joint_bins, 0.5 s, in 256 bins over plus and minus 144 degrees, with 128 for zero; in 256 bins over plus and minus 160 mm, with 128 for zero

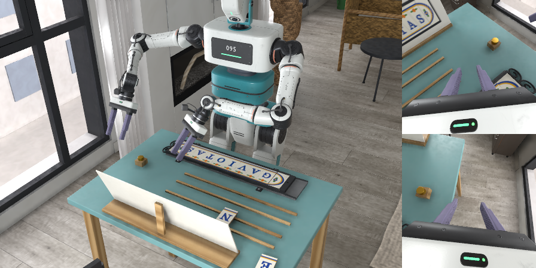R joints 41 76 -59 110 51 -51 43, 517 -401 78, 55 -1 -83, 0 -100 1, 70. L joints 58 17 -80 102 30 -71 53, 509 -59 81, 53 -31 -79, -52 -85 -1, 46. Torso joints 399. Base. Camera 1783 928 1168, -71 -48 -52, -54 84 -4

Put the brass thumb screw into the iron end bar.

128 128 128 128 128 128 128 140 131 112 127 107 132 136 119 92 127 128 128 128
